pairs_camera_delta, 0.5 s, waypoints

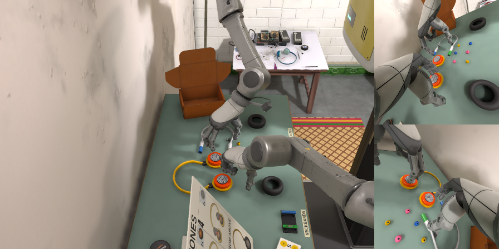R 123 56 1164, 6 75 66, -92 29 -25, 73, tips 11 6 133, 26 95 135, 7 96 135, -11 44 70. L 155 155 1050, 6 75 66, 61 50 -62, 74, tips 11 -7 134, 25 -97 135, 7 -96 135, -11 -44 70. Camera 887, -6 -74 -67

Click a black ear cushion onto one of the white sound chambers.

R: position x=+91 y=-77 z=+78 rotation rx=+0.9 ry=+7.6 rz=+6.4 grip=-1 thumb thumb_x=+0 thumb_y=+0 thumb_z=+1 middle middle_x=+0 middle_y=+0 middle_z=+0 ring ring_x=+0 ring_y=+0 ring_z=+2 | L: position x=+99 y=-1 z=-3 rotation rx=+1.1 ry=+8.0 rz=+6.6 grip=-1 thumb thumb_x=-1 thumb_y=+0 thumb_z=+0 index index_x=+0 index_y=+2 index_z=+0 middle middle_x=+0 middle_y=+1 middle_z=+0 ring ring_x=+0 ring_y=+0 ring_z=+1
